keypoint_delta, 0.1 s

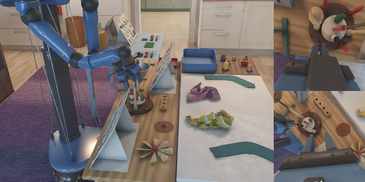R -27 730 1500, 27 90 34, 78 0 -63, 35. L -95 896 1703, 29 96 -4, -16 0 -99, 13. Base. Camera 999, -2 47 88, 100 4 0

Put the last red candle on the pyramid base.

R500500500500500500500500500 L500505500501500505499500495 B500500500
